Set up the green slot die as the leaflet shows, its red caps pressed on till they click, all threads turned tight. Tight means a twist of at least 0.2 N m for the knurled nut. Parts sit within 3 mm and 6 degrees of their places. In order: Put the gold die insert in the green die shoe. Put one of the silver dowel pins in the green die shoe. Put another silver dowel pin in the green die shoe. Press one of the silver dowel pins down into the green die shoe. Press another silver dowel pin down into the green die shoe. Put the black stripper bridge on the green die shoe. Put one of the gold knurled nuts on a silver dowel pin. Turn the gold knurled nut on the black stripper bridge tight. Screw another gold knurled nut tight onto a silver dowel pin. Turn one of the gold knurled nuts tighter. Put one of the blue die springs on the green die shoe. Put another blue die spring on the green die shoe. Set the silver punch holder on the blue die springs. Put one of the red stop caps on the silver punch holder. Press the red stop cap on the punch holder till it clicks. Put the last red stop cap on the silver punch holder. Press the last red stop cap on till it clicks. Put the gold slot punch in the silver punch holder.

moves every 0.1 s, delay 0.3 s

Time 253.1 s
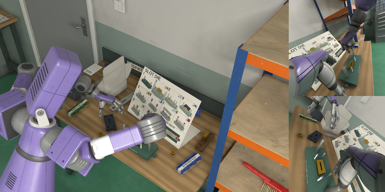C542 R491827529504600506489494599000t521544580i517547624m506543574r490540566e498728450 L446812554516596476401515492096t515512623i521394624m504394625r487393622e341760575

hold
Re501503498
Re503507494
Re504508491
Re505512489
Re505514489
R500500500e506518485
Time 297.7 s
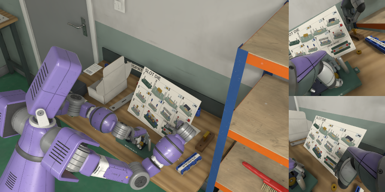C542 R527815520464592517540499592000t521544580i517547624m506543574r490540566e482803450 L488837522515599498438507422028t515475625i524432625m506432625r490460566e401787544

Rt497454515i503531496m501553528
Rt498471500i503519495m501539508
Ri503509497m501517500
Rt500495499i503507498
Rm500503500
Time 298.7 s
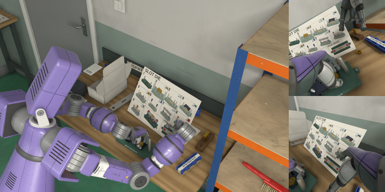C542 R527815520464592517540498592096t515488623i524606624m506606625r490540566e482803450 L488837522515599498438507422029t515475625i524431625m506431625r490460566e401787544

R501528500496492488500t500511500i500491499m500488500 L490479535497508498500
R501531500496492487500t500512500i500489500m500488500 L488479543496511497500e466485536
R501532500496491486500t500514500i500487500m500488500 L488479545495512496500e463483534
R500531499496491487500t500506500i500497500m500498500 L489479545495511496500
R500530499496492487500t501521497i499490499m500491498r500500498 L488478546495511496500
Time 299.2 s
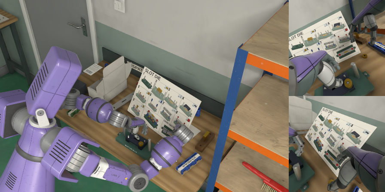C542 R528826520477597509530498595070t515504624i524588625m506589625r490540566e481805449 L485828533517598493431507428029t515475625i524431625m506431625r490460566e395783553

R501524500497494490500t500501500i500497500m500496500r500500499 L488479546495511497500
R500516500498496493500t500508499i500494500m500494499 L489479545496509497500
R500508500t499494501i501501500m500500501r500500501 L489480543497508497500
L489481541497508497500
L492486531498506498500
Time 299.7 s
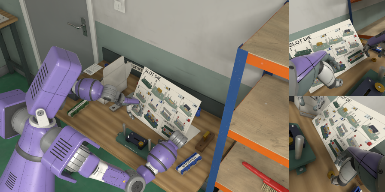C542 R529841519498600501516499599041t516521624i523576625m506577625r490540565e477810445 L479816558521596480418506443029t515475625i524431625m506431625r490460566e376775568

L494490521499504499500e494491504
L497494511
hold
hold
hold
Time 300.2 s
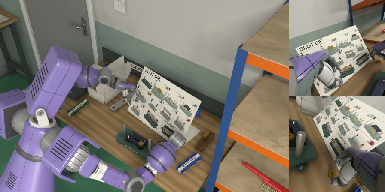C542 R529843519500600500515500599045t515517624i524577625m506577625r490540566e477810445 L475807575522594474413508452029t515475625i524431625m506431625r490460566e367769572

hold
R500504499t500503500i500498500m500497500
R500508499t500505500i500496500m500495500
R500512500t500505500m500495500
R500514501t500504500i500496500m500495500
R500512501t500504500i500496500m500495500
R500510500499500499500t500504500m500495500
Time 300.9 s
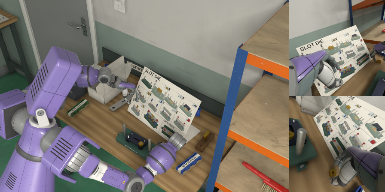C542 R529845519500600501515499599039t515520624i524574625m506574625r490540566e476811445 L474807575522594474413508452029t515475625i524431625m506431625r490460566e367768572

Rt500504500i500496500m500495500
R500502500500500500500t500504500i500496500m500495500
R500500500t500504500m500495500
Rt500504500i500496500m500495500
Rt500499500m500500499
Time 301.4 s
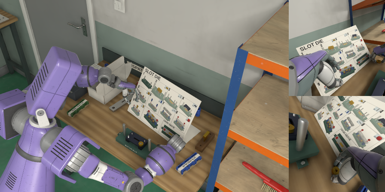C542 R529850519500600500515500599027t515526624i524569625m506566625r490540566e475812445 L474807575522594474413508452029t515475625i524431625m506431625r490460566e367768572

Ri500496501
Ri500496500m500500499
Ri500495500
Rt500504499i499498499
Rt501509498i499497499m500498499r500500499
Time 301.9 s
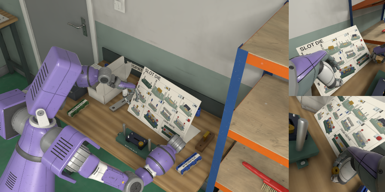C542 R529850519500600500515500599024t515526625i524564626m506565625r490540566e475811445 L474807575522594474413508452029t515475625i524431625m506431625r490460566e367768572

R500498500r500500497
R499490501
R496480504t501508498i499495498m500497499r500500497
R485476514500504500500t501509498r500500497
R475478524500508500500t501510498m500496499
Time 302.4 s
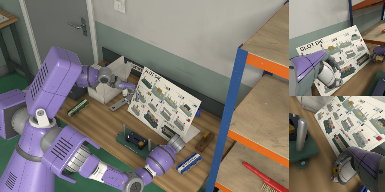C542 R529849519500600500515500599021t515527624i524562625m506564625r490540564e475812445 L474808575522594474413508452029t515475625i524431625m506431625r490460566e367768572

R467484530500510500500r500500497
R462488534500511500500t501512497i499494498m500495498r500501497
R459490531500511500500t501513497i499493498
R456489526500512500500m499494498r500501498
R454490518500512501500t502513497r500501498
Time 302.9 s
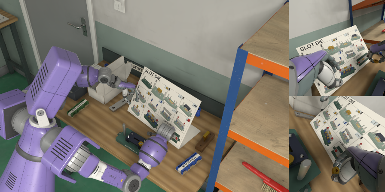C542 R517839530500600500527500596020t515528624i524562625m507564625r490540560e472813449 L474807575522594474413508452029t515475625i524431625m506431625r490460566e367768572

R452491511500512501500e480510507
R450491504500511500500e488507498
R449491498500511500500i499492498r500501499e490506495
R451491495500511500500e491505497
R455494494500510501500e491504500
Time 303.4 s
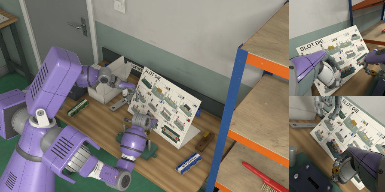C542 R492833540500600500548500588019t515528624i524562625m506563625r490542557e461819457 L474808575522594474413507452029t515475625i524431625m506431625r490460566e367768572

R468503496499506501500e491505499
R484511498499503501500
R494509499t502511497i498494498m500496498
Rt501509498i498495499m500497499
hold
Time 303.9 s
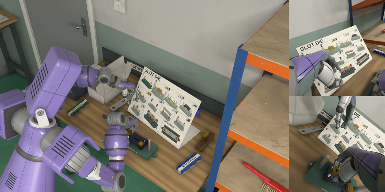C542 R470831538500600500562500579019t515528624i525562625m506563625r490543556e455822455 L474808575522594474413508452029t515475625i524431625m506431625r490460566e367768572

hold
Ri499494498
hold
R500501500502500500500
R499502499503500501500
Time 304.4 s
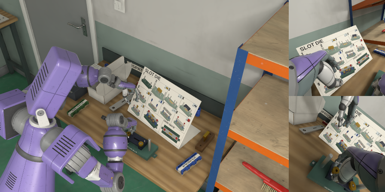C542 R469833538500600500562501578020t515528624i524562626m506564625r490543556e454823454 L474807575522594474413508452029t515475625i524431625m506431625r490460566e367768572

R499503499502500501500
R500503500501500500500
R500503500
R500504500
R500506500
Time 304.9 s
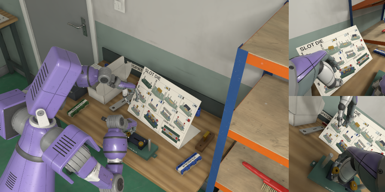C542 R469834538499600503562499578020t514528624i524562625m506564625r490543556e453824452 L474807575522594474413508452029t515475625i524431625m506431625r490460566e367768572

R500507500500501500500
R500505500500508500500e501500500
R500501500500515500500e503498505
R500501500500518500500e504497508
R500501500500518500500e503496510
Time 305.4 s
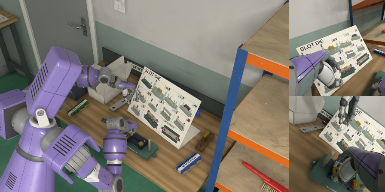C542 R469837538499600503564499577020t514528624i524562625m506563625r490543556e453824451 L474807575522594474413508452029t515475625i524431625m506431625r490460566e367768572

R500500500500519500500
R500500500500517500500
R500500500500510500500
hold
hold
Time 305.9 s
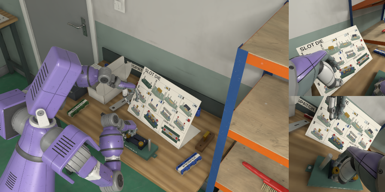C542 R469837538500600503586498551020t514528624i524562625m506563625r490543556e453823455 L474807575522594474413508452029t515475625i524431625m506431625r490460566e367768572

R500501500t502507499i499496499m500497499
R500502500t501502500i500499500m500499500
Rt500499500i500501500m500501500
R500501500t500499500i500501500m500502500
R500500500500496498500t500498500i500502500m500502500
R500499499500492496500t500498500i500503500m500503500
R501499497501490496500t500497500i500503500
R504499496501490496500i500503500
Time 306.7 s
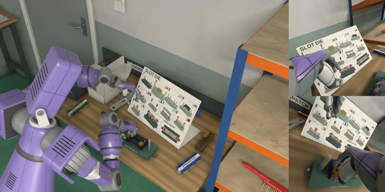C542 R469837538500600503589498546023t513526625i524563626m506565625r490543556e451823457 L474807575522594474413508452029t515475625i524431625m506431625r490460566e367768572

R511498499500494497500t501500500i500503500m500501500r500498505
R515499504500498499500r500499505e512495499
R507499507r500499505
R496499509t502506499r500499504
R492500514t504508499
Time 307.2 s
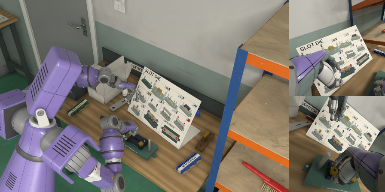C542 R471836537506600504580492559029t513523625i524567626m506568625r490542557e455823452 L474807574522594474413508452029t515475625i524431625m506431625r490460566e367768572

R491500516t507510499e500497513
R482501505t510514499r500500501e498500504
R476503490t508516498
R487502483t503506499
R504501483t499498501m500499500r500500501
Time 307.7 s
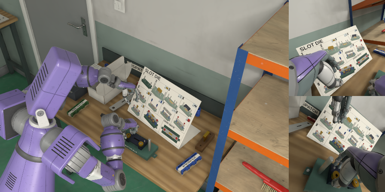C542 R470836542506600504580492560038t510515625i524568626m506568625r490540563e456821457 L474807574522594474413508452029t515475625i524431625m506431625r490460566e367768572

R510502481t497496501m500492498
R510501482t497496501m500490498
R517499498i498493499m500492498
R522498516i497489498m500498499
R511498519i499495499m500501500
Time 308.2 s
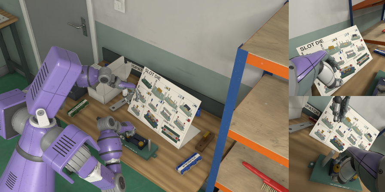C542 R467837535507600505580491559032t516527624i525575626m506573626r490540564e456823450 L474808575522594474413508452029t515475625i524431625m506431625r490460566e367768572

R496499514i500499500m500503501r500500501
R492499514t505506499i501502500m500502501
R492500516t509508499e498497513
R483501505t511512499i500501500
R475503490t509516498
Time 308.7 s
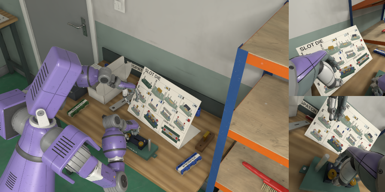C542 R472836539506600504580493559034t508519625i523567625m506568625r490540565e457821454 L474807574522594474413508452029t515475625i524431625m506431625r490460566e367768572

R486503483t503507499
R504500483t499499500
R511501480t497496501m499492498
R511501481m499490497
R517500497m499491497
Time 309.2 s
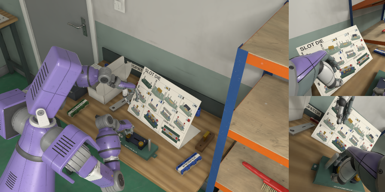C542 R464837539507600505580491559029t518529623i524569625m507576627r490540566e454823454 L474808575522594474413508452029t515475625i524431625m506431625r490460566e367768572

R522498516i498490499m500498500
R511498520m500501501e507494517 L500500501
R496499514i500499500m500503501
R492499514t504506500i500501500
R492500516t508508500m500501500
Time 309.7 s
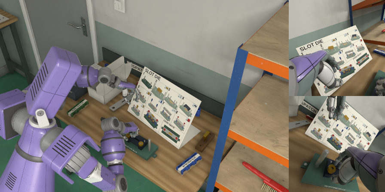C542 R473837536506600505580492559028t515524624i524569625m506566624r490540566e458822451 L474807574522594474413508452029t515475625i524431625m506431625r490460566e367768572

R483502505t510513499
R476503489t508515498
R486503482t503507499
R504501483t499499500
R510501481t497497501m499492498
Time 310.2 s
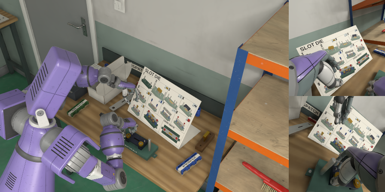C542 R468837542506600504580492559032t515522625i523569625m506569625r490540566e456821457 L474807575522594474413508452029t515475625i524431625m506431625r490460566e367768572

R511501481t497496501m499490498
R517500497i499493499m500491498
R522498516i498489499m500498500e512492513
R512497520m500501500
R497499514i500499500
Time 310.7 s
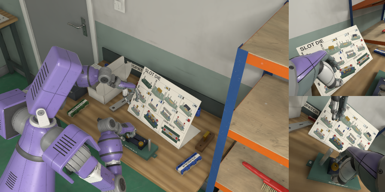C542 R468837533507600505580492559033t515526624i525577626m506569625r490540566e456823448 L475808575522594474413507452029t515475625i524431625m506431625r490460566e367768572

R492499514t504506499i500502500m500502500
R492500516t508508499
R482501505t510513499
R475503490t509516498
R487503482t503507499
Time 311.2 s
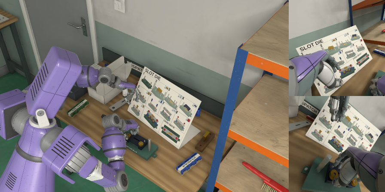C542 R471837540506600504580493559037t507516625i523567625m506568625r490540566e458821455 L474807574522594474412508452029t515475625i524431625m506431625r490460566e367768572

R505501482t499499500
R511501481t497496501m499492499
R510501482m499490498
R517500497i499493499m500492498e511496497
R522498516i499490498m500498499e512492513
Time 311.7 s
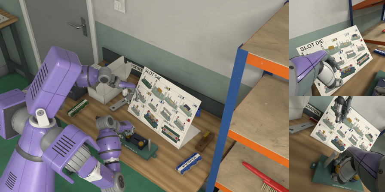C542 R466837537507600505580491559030t518528623i524570626m507577627r490540566e455823452 L474807575522594474413508452029t515475625i524431625m506431625r490460566e367768572

R512498520i499494499m500501500
R496499514i500499500m500503501
R492499514t504506500i500501501
R492500515t509508500
R482502504t511513499i500501500
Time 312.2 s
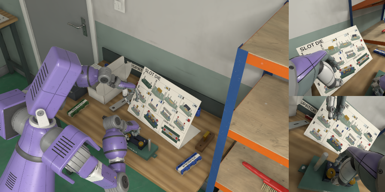C542 R473837538506600504580492559033t511519625i524567625m506567625r490540566e459821452 L475807575522594474413508452029t515475625i524431625m506431625r490460566e367768572

R475503490t509516498
R486503483t503507499
R504501483t498499500
R511502481t497496501m499492498
R509501479m499490497
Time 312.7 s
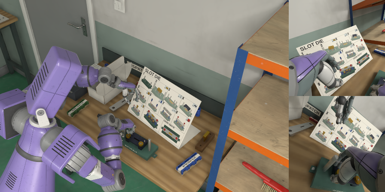C542 R465837540507600504580492559028t518527624i524568625m506570626r490540566e454822455 L474808575522594474413507452029t515475625i524431625m506431625r490460566e367768572

R504501485m500492497
R500501493i498488499m500498500
Ri498487498m500501501
Ri498485498m500502501
Ri499484497
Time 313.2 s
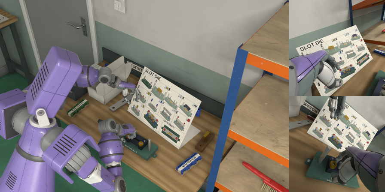C542 R468837532507600505580492559033t516525625i525578626m506567624r490540566e456823447 L475808575522594474413508452029t515475625i524431625m506431625r490460566e367768572

Ri499484497m500501500
Ri500484497
Ri500484496
Ri500484496
hold
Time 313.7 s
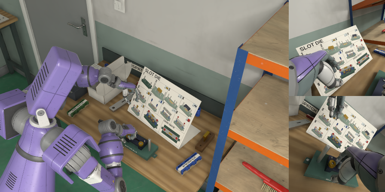C542 R469838531507600505581492558031t515525625i523574626m506568625r490540566e456823446 L475808575522594474413507452029t515475625i524431625m506431625r490460566e367768572

Ri499485496
hold
hold
Ri500488497
R500499508i501490497e506497505
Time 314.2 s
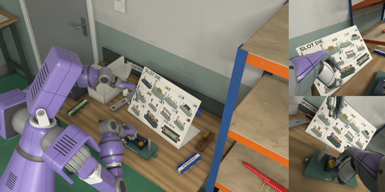C542 R469838531507600504581492558029t515525625i523569625m506569625r490540566e456823446 L475808575522594474413507452029t515475625i524431625m506431625r490460566e367768572

R513497520i501492498
R514496526i502496499
R502497521i501500500
R493499514i501508502
R493499516t507507499i500510502
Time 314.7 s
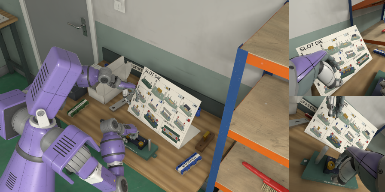C542 R472838534507600504581492558024t515525625i523559623m506569625r490540566e458822449 L475807574522594474413508452029t515475625i524431625m506431625r490460566e367768572

R489500512t509510499i500509502
R478502499t510514499
R479503486t506513498
R494502482t501502500
R508501482t498498500
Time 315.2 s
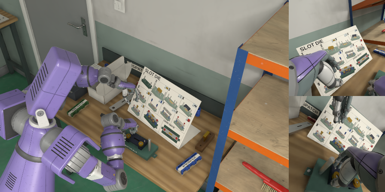C542 R469837542506600504580492559035t513518625i524567625m506569625r490540566e457821456 L474807575522594474413508452029t515475625i524431625m506431625r490460566e367768572

R511501480t497496501m499491498e509499481
R513500487m499490498e510498488
R521499506i498491499e510495505
R519497519i498490499m500499500e508493516
R504498517i499497500m500502500
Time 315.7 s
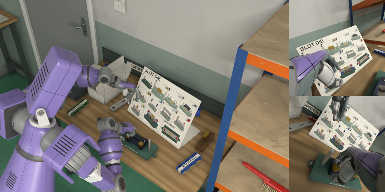C542 R467837534507600505580491559033t516526624i526577626m506571626r490540566e456823449 L474808575522594474413507452029t515475625i524431625m506431625r490460566e367768572

R493499513i500501500
R492499516t506507499
R489500513t509509499
R478502499t510514499
R479503486t506514498
